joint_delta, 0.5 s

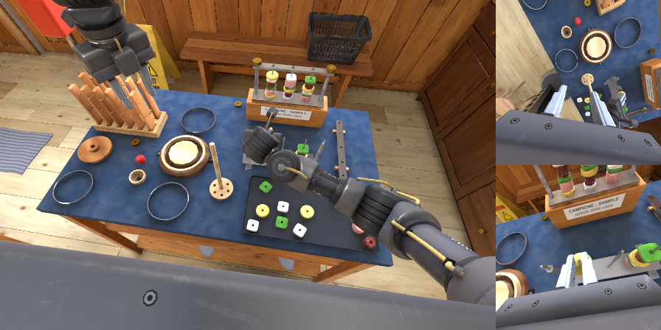R joints 42 4 -72 82 15 -78 -121, 618 17 144, 72 -2 -70, -3 -100 -1, 13. L joints 134 36 -127 118 -66 26 -142, 464 280 422, 0 0 -100, 78 -62 0, 44. Torso joints 875. Base. Head 7 58. Camera 115 8 756, 53 6 -85, 12 -99 0

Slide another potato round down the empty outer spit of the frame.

R456465474335525645512500 L499499499495500501497500 B500500500 E500500
